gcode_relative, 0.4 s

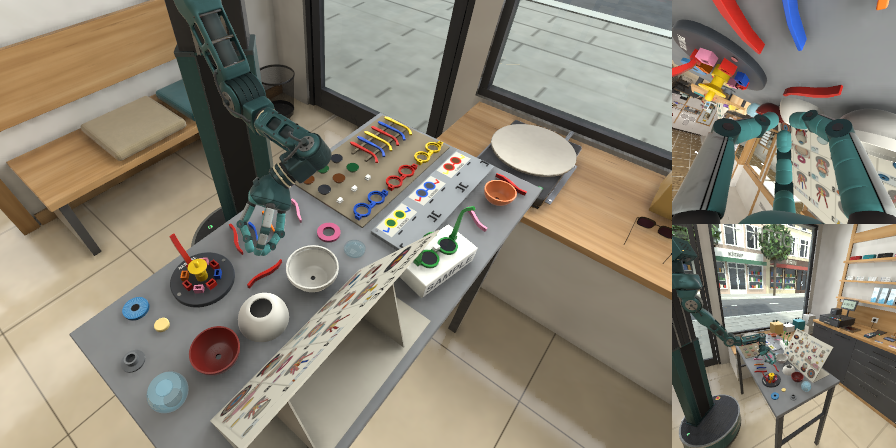R 580 148 70, 75 -28 -60, 38 92 4, 15, tips 0 -16 152, 14 8 152, -14 8 152. Base. Camera 1120 274 759, -65 5 -75, 7 100 1

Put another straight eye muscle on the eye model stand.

G91 G1 X-8.9 Y8.2 Z-6.1 A-18.5 B16.6 C19.7 S16.2
